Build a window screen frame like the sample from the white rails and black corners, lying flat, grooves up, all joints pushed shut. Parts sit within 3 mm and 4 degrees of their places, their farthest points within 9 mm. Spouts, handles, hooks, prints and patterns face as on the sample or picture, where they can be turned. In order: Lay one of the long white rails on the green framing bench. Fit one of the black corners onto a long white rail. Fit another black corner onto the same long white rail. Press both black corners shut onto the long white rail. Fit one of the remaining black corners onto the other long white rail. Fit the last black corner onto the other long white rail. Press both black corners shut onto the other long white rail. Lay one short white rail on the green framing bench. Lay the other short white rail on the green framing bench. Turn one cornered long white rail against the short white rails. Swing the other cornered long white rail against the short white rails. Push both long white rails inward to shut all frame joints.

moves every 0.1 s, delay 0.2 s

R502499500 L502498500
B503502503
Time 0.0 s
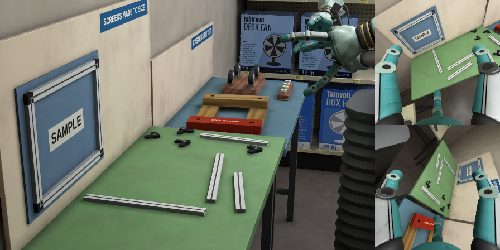C518 R611595771458547422412459523142t500418647i571541647m429541647e669625841 L566574601416541537534485593142t500582647i571459647m429459647e654607570

B511509511
B522517522
R495500499 L495502499 B532526533
B540533541
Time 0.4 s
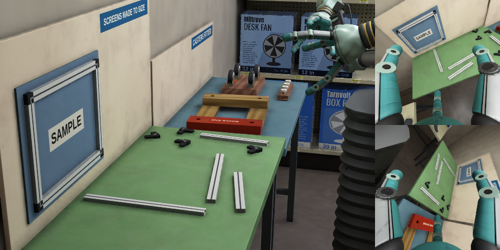C518 R608595770460546421412458521142t500418647i571541647m429541647e665625840 L567573599415541535532486594142t500582647i571459647m429459647e653607570

B546538547
B548540549
B548540550
B545538547
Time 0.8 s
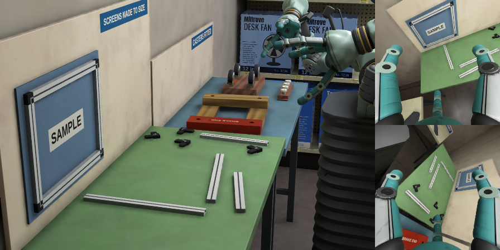C518 R577595754470547417409459510142t500418647i571541647m429541647e630625833 L556574580412541524520485597142t500582647i571459647m429459647e649607562

B540534542
B533528534
B524519525
B513510514
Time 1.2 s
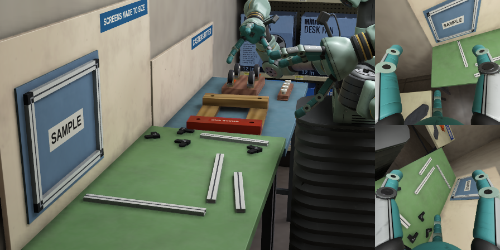C518 R548595733481547414409459497142t500418647i571541647m429541647e589625818 L551574558410541512507485599142t500582647i571459647m429459647e645607553

hold
hold
hold
hold
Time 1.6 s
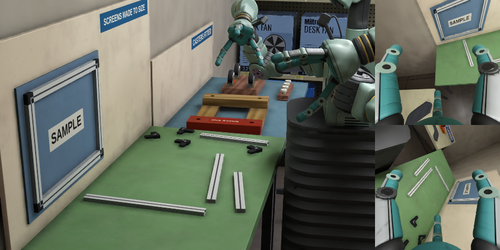C518 R541595728484547413409459494142t500418647i571541647m429541647e575625812 L551574552409541509503485599142t500582647i571459647m429459647e644607550

hold
hold
hold
hold
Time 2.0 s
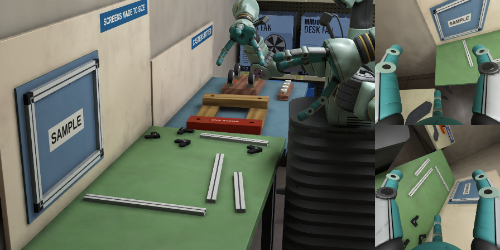C518 R541595728484547413409459494142t500418647i571541647m429541647e575625812 L550574552409541509503485599142t500582647i571459647m429459647e644607550

hold
hold
hold
hold
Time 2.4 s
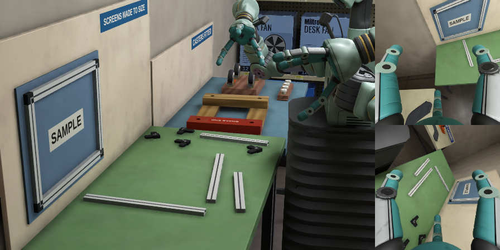C518 R542595728484547413409459494142t500418647i571541647m429541647e575625812 L551574552409541509503485599142t500582647i571459647m429459647e644607550

R497504503502502497500t500508500i493496500m507496500 L490503508499500498500t500492500i493504500m507504500
R493510506505505494500t500512500i490494500m510494500 L480508516497500495500t500488500i489506500m511506500
R487517509508509490500t500511500i490495500m510495500 L466515526495501492500t500489500i490506500m510506500
R483522512510511487500t500508499i491495499m509495499 L457521532494501490500t500492500i491505500m509505500
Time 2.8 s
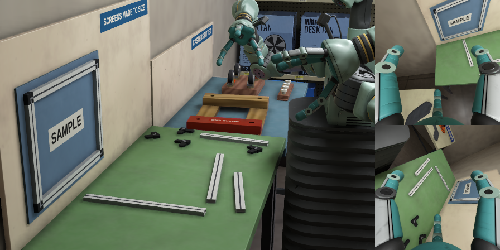C518 R541596728484548414408460495137t500423647i566538647m434538647e575625812 L549574553410542509503486599138t500577647i567462647m433461647e644607550

R480526513511513486500t500506500i491495500m509495500 L452526535493502490500t500494500i490506500m510506500e461482490
R480527514512514486500t500505500i491494500m509494500 L452529536493502489500t500495500i490506500m510506500e455484490
R480529515512516487500t500506500i490494500m510494500 L453531536493503490500t500494500i491505500m509506500e451488491
R480529517512516488500t500507500i490494500m510494500 L454532535494503489500t500493500i490506500m510506500
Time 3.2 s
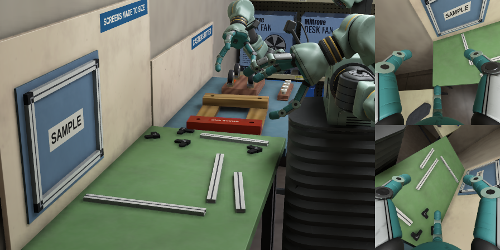C518 R535604732482559421404473502111t500434647i554532647m446532647e576622813 L536582563415552507503492600110t500566647i554469647m446469647e635601547

R480530518512517488500t500508500i490494500m510494500 L455535535494502489500t500492500i490506500m510506500
R480530519511517488500t500508500i490494500m510494500 L456537534494502489500t500492500i490506500m510505500
R480531519511518489500t500508500i490494500m510494500 L457539534494502490500t500492500i490506500m510506500
R479532520511519490500t500508500i489494500m511494500 L458540533494503490500t500491500i490506500m511506500
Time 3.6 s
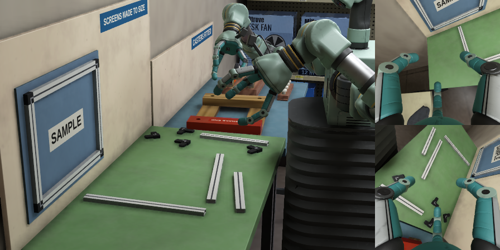C518 R528614737478571433402486517087t500443647i542524647m458524647e577619814 L521593574422563505505499600087t500557647i542476647m458476647e619597544

R479532521511519491500t500508500i495497500m505497500 L459541533495503490500t500492500i495503500m505503500
R480532522511519492500t500511500i495497500m505497500 L460542532495503490500t500489500i495503500m505503500
R480533523510520493500t500512500 L461544532495503490500t500488500
R480533523510520494500t500505500e497503497 L462545532495503490500t500499499i497502499m503502499
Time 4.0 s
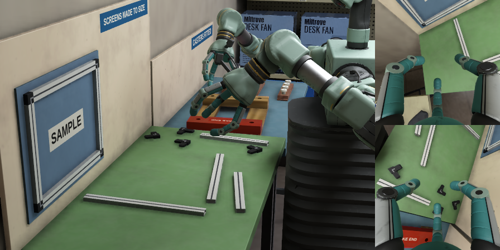C518 R521625744475581447407494536065t500453647i533519647m467519647e577617815 L507607584430572503509504600065t500546647i533481647m468481647e600597545

R480534523510521494500t500503499i493496498m507496498e496504496 L464547531495503490500t500496499i492504498m508504498e441518518
R480534523510521495500t500504500i499500500m501500500e495505495 L464548530495503490500i498501499m502501499
R480535524510521496500t500504499i497498499m503498499e496507495 L465548529495503491500t500493499i496502499m504502499
R480535524510521497500t500507499i495497498m505497498 L466549529495503491500t500498500i503498501m497498501
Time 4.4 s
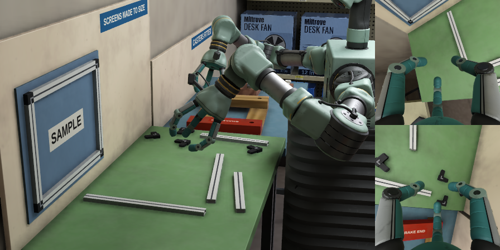C518 R514636751472588463417496555051t500462646i527516646m473516646e577617815 L495622594439579501513508599051t500539646i527484646m473485646e581603550

R480535525509521498500t500501500i502501500m498501500 L467550529495503491500t500499500i499500500m500500501
R481535525509522499500 L467551529496503491500t500499501i503498501m497498501
R481536525509522499500 L468551528496503491500
R481536525509522500500 L468552527496503492500
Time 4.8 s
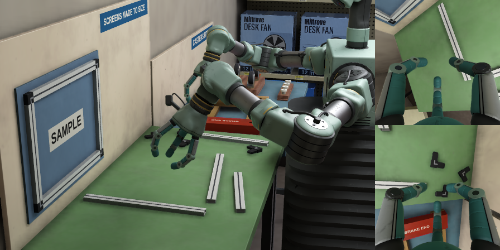C518 R507648760468593479431493572046t500467646i526515645m474515645e576619814 L483638603448585499517512598049t500535646i527484646m473484646e566608557

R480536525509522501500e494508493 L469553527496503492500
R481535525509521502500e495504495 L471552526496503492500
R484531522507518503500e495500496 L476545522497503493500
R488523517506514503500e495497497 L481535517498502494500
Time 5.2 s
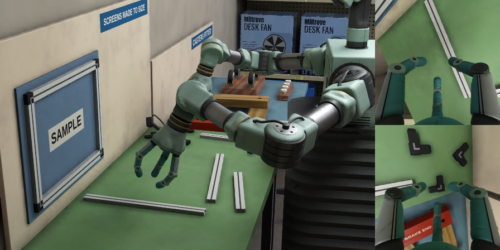C518 R500660768466594497451485586051t500466646i529517646m471517646e575622812 L473656611456590497522514597051t500534647i529483647m471483647e553615567

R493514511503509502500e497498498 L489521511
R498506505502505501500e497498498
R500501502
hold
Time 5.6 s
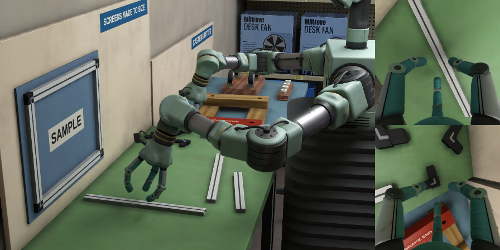C518 R496668774464593508465479591051t500466646i529517646m471517646e573622811 L467667617463593495524515596051t500534647i529483647m471483647e545621576

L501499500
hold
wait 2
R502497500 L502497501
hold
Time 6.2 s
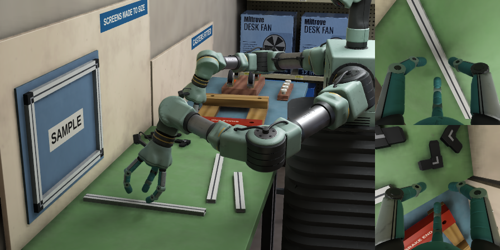C518 R496668774464593509466478591051t500466646i529517646m471517646e573621811 L467668617462593495525515596051t500534647i529483647m471483647e545621577

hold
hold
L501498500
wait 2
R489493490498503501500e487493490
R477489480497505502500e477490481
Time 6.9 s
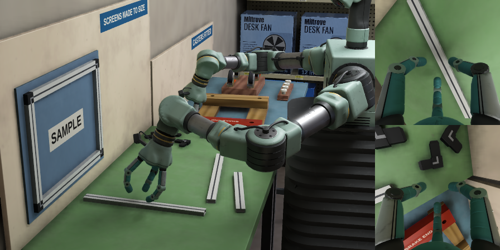C518 R496667774464593509466478591051t500466646i529517646m471517646e573621811 L467667617462593495525515596051t500534647i529483647m471483647e545621577

R467494470495507502500e468488472
R466504468494507502500e470497470
R475507477495506502500
R487504487
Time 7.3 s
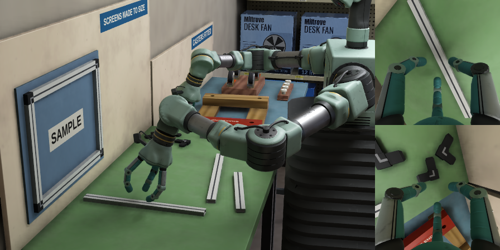C518 R489666768463593507471481594051t500466646i529517646m471517646e568619807 L467667617462593495525515596051t500534647i529483647m471483647e545621577

R496501496
hold
hold
hold
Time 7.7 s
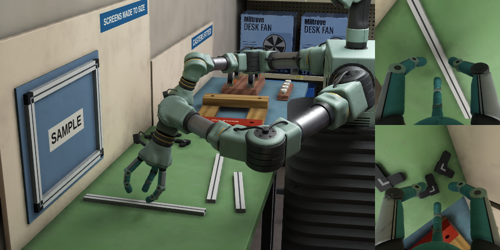C518 R484668763462592506475484596051t500466646i529517646m471517646e563619802 L467667617462593495525515596051t500534647i529483647m471483647e545621577

R500504501499500493500 L500504499500500493500
R499509501498500485500 L499509498501500485500
R498514501497500479500 L498514498502500479500
R498516500497500477500 L498516499503500477500
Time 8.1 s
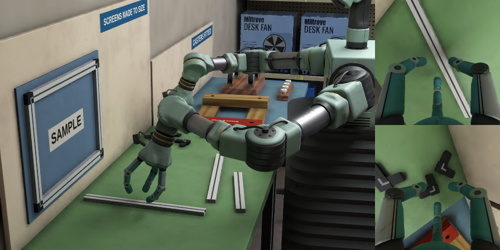C518 R484668763465594505475485596051t500466646i529517646m471517646e563619801 L467668617465594495525514596051t500534647i529483647m471483647e544621577

R498515501497500477500 L499516499503500477500
R499513500497500479500 L500513500503500479500
R501509500498500485500 L501509500502500485500
R502506500 L502505501
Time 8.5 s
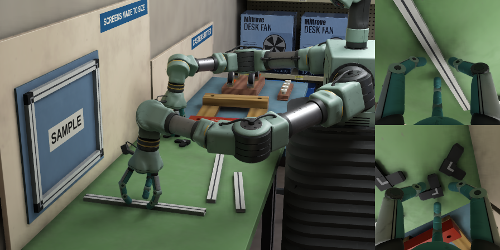C518 R483674763490599502472495596051t500466646i529517646m471517646e555616792 L467674616490599498527505596051t500534647i529483647m471483647e538619585

L502502501
hold
hold
Rt500503500i497498500m503499500 Lt500495500i496502500m503502500
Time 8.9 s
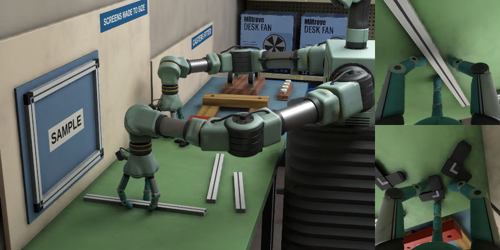C518 R483676763500600500472499596051t500466646i529517646m471517646e551615786 L467676616500600500528500596052t500534647i529483647m471483647e534617591

Rt500511500i490495500m509495500 Lt500488500i490506500m510506500
Rt500511500 Lt500488500i490506500
Rt500511500i490494500m509494500 Lt500497499i497502499m503502499
Rt500501500i498499500m502499500 Lt500496497i495503497m505503497
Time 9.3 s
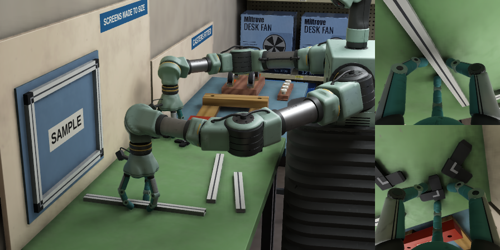C518 R483676763500600500472500596040t500472646i524514646m476514646e551615785 L467676616500600500528500596039t500526647i524486647m476486647e533617592

R501501501500500500500t500505499i494496498m506496498 Lt500492496i492506495m508506495
Rt500508497i490494496m510494496
Rt500509497i490494496m510494496 Lt500491497i495505498m505506498
R501500501i491495496 Li497505499
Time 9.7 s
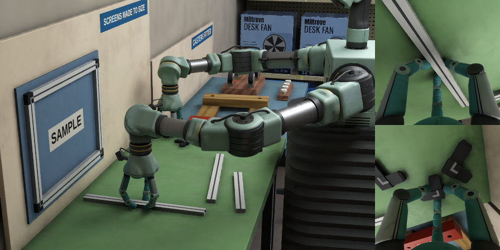C518 R483676763500600500472500596027t500478646i518511646m481511646e551615785 L467676616500600500528500596030t500525646i518488644m482488644e533617592

R501496501 L502494500t500492497i498505499m502505499
R501491501 L502490500i498506499m502506499
R502484501 L501483501t500491497
R502480500 L502479501
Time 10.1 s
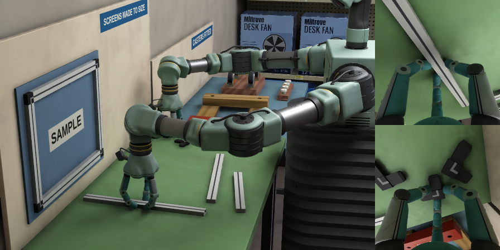C518 R483676763500600500472500596025t500479646i517510646m482510646e551615785 L467676616500600500528500596029t500525646i517488645m483488645e533617592

R503483500 L502482501
L502488501
Li499507498m501507498
hold
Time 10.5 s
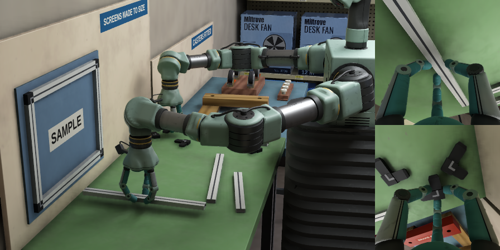C518 R483671763500600500472500596025t500479646i517510646m482510646e551612786 L467671616500600499528501596028t500525646i517488645m483489645e533614591

hold
hold
hold
L503497501
Lt500491497i495504497m506504497
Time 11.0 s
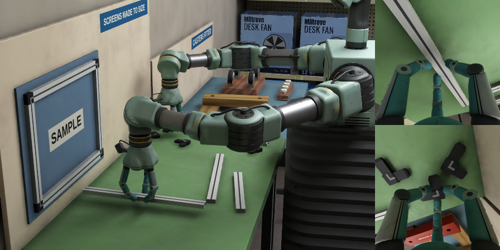C518 R483671763500600500472500596025t500479646i517510646m482510646e551611786 L467671616500600499528501596028t500526646i518489645m482489645e533614591

R502499501
hold
hold
L506493510500492500500i497505498m502505498
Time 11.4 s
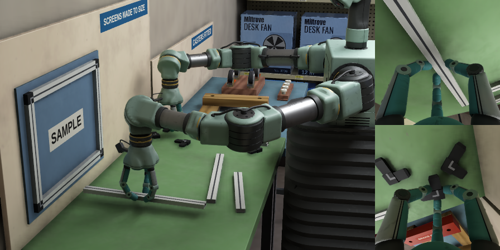C518 R483671763500600500472500596025t500479646i517510646m482510646e551611786 L467670616500600499528501596027t500525646i516489644m484488644e533614591

L510489519500484500500
L515487531500478500500
L518488538500475500500e496506509
L520490543500475500500e495509512
